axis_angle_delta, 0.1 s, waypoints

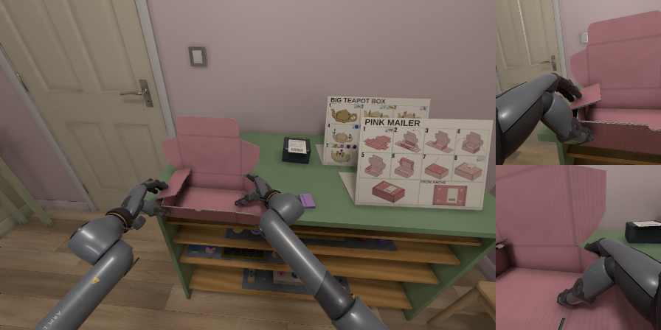R 684 -2 824, 34 68 -65, 94 -21 27, 76, tips 26 2 125, 28 96 124, 6 93 125, -16 88 121. L 609 246 873, 58 -46 -67, -82 -31 -49, 69, tips 17 -4 123, 27 -87 125, 6 -91 124, -16 -88 121. Base. Camera 135 -3 1322, 82 -2 -57, -3 -100 0

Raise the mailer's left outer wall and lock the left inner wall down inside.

right position: 0.1 0.0 -1.1; rotation: -0.92 -0.19 0.34 1.6; gripper: 7.8; thumb: -0.9 -0.4 0.0; index: 0.0 -0.3 0.1; middle: 0.0 -0.1 0.0; ring: 0.0 0.1 0.0
left position: 0.5 -0.3 -0.4; rotation: 0.16 0.19 -0.97 4.9; gripper: 5.4; thumb: 0.1 -0.2 0.0; index: 0.0 0.0 0.1; middle: 0.0 0.3 0.1; ring: 0.0 0.0 0.1
base: 0.0 0.0 0.0
